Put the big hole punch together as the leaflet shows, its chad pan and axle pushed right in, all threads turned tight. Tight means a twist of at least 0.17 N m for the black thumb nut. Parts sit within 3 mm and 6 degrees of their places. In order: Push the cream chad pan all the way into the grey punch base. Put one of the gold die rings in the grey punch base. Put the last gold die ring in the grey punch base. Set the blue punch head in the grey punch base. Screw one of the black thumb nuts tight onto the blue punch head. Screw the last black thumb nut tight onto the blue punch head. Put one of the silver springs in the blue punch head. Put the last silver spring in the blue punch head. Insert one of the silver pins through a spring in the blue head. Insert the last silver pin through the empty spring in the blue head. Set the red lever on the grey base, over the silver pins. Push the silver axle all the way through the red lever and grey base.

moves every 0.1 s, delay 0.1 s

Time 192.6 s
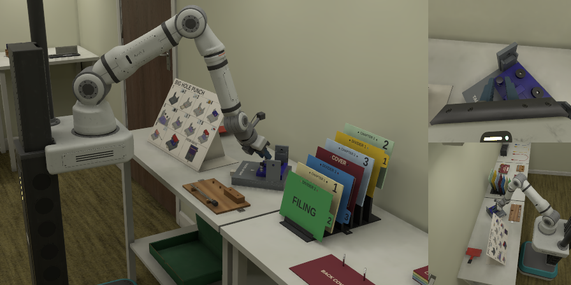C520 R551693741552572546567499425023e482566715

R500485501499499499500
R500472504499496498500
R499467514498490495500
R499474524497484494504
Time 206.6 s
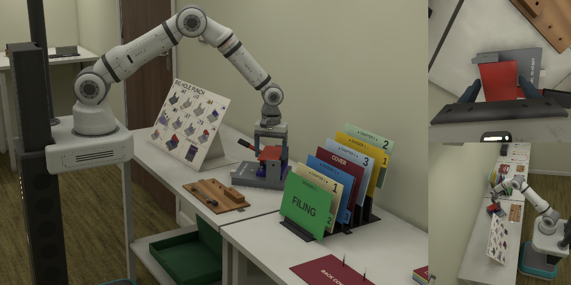C520 R552686723501600500404501529084e483566721

hold
R500487500500501500500
R499476499500504499500
R494474493500510498500
R488483487500516499494
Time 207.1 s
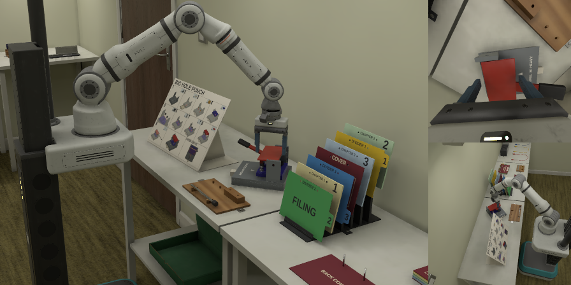C520 R552680723502600499406502533084e481563720

R486491483501519499500
R485495482501520499489
R483497481500520500500
R483499481500519500494
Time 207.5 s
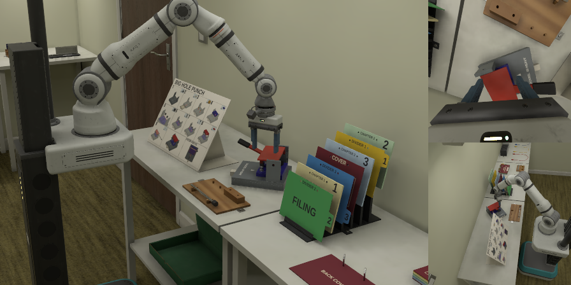C520 R546677716504600500418503557073e476557717

R484501481500519501500
R484501482501520500495
R484501482500520500500
R483501482500520500495
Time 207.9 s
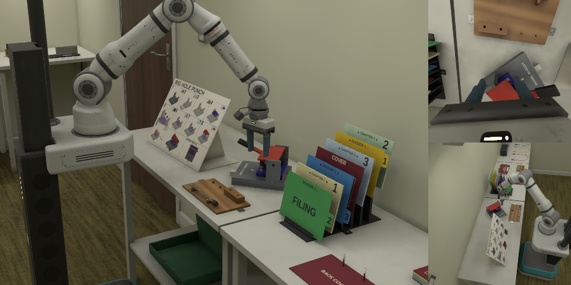C520 R539677708504600500437502577062e473553713

R484502482500520501500
R484503482501520500494
R485503482501519500500
R484503482500519500495
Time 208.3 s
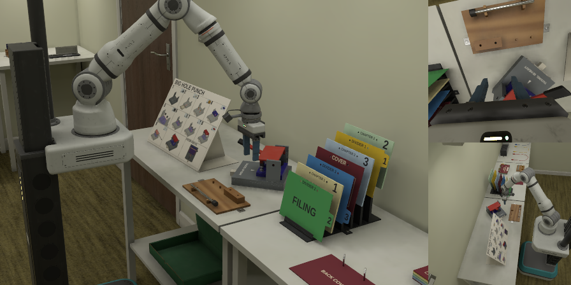C520 R533678701504600500460502592051e470551709

R484503483500519500500
R484503483500520500495
R484503483500520500500
R485504482500520500494
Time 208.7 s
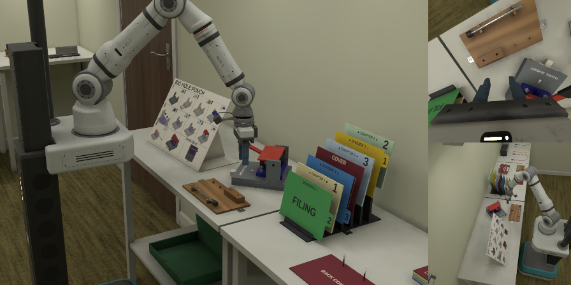C520 R526680694504600499487501599041e468549705

R485505483501519500500
R485504483501520500495
R485504483500520500500
R485505483500520500500
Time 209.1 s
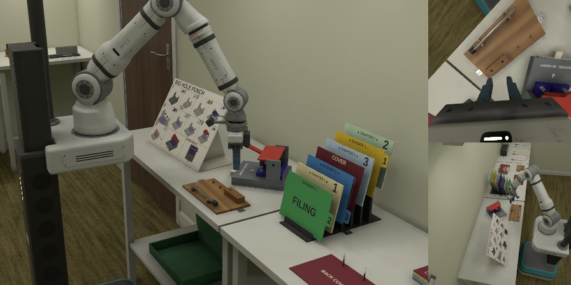C520 R520681687504600500515500599030e466548701

R485507483500519500500
R485507483500519500500
R485507484500519501500
R486507484500520501500
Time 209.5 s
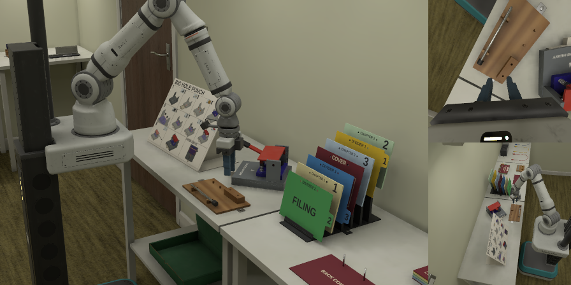C520 R514684680504600499541500591030e464548697

R486509485501520500500
R486510485501520500500
R486512485500520500500
R488514486500520501500
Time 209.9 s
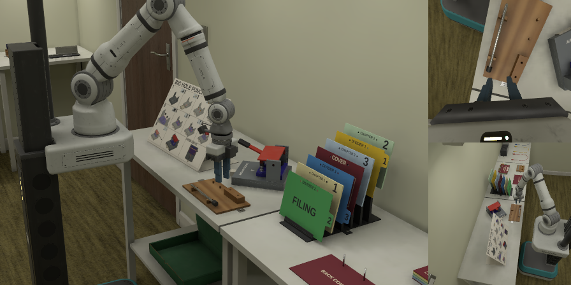C520 R508688674503600499565499576030e464549692

R489517488500519501500
R490519490501519501500
R493522493500516501500
R496522496500512501500
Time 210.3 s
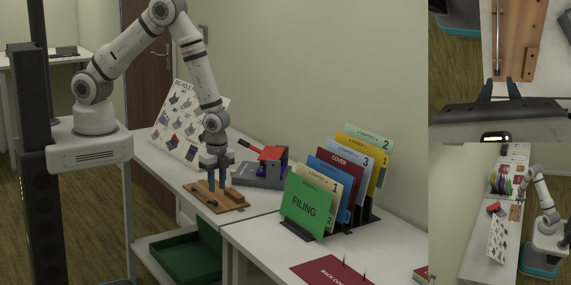C520 R504695669502600500583499555030e466552687

R499514499500506500500
R500505500
hold
hold
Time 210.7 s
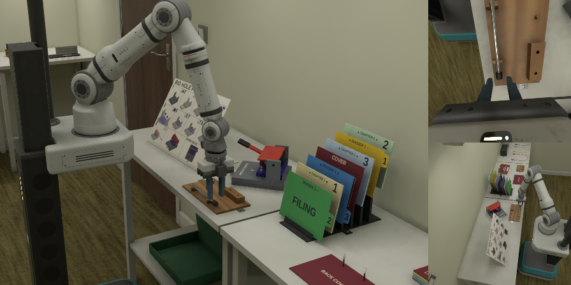C520 R503700669501600500587499549030e469557685

hold
hold
hold
R500508500
R500515500
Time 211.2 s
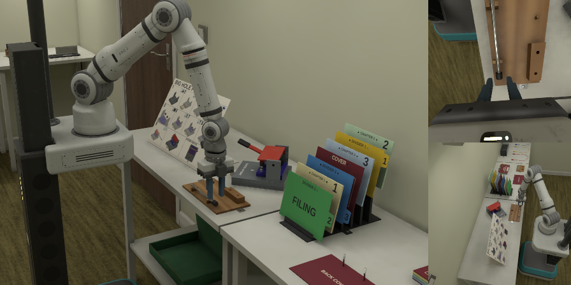C520 R503700669501600500587499549030e469557685

R500517500
R500513500
R500511500
R500509500
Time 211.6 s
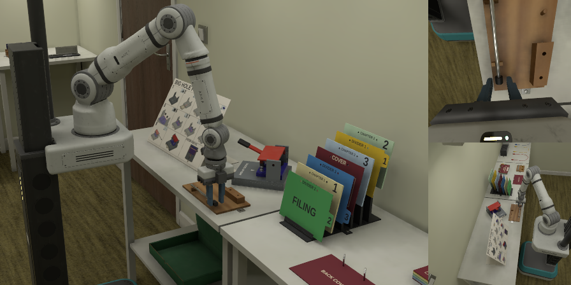C520 R503706669501600500587499549030e472561683

R500506500
hold
hold
R500500500500500500478
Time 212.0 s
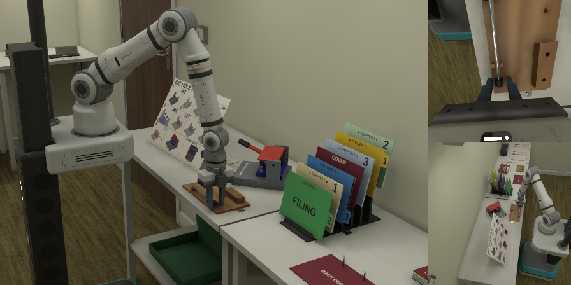C520 R503709669501600500587499549030e473563683

hold
hold
hold
hold
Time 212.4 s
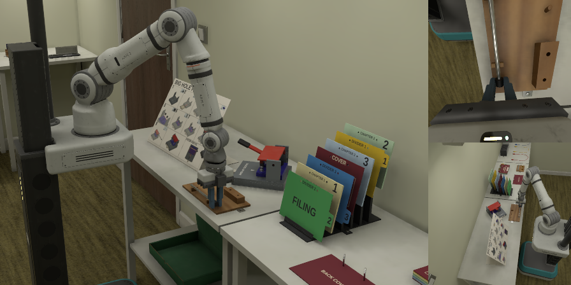C520 R503709669501600500587499549016e473563683

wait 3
R501489500500501500500
R501479500499503498500
R503472499498507494500
R506473499496511490500
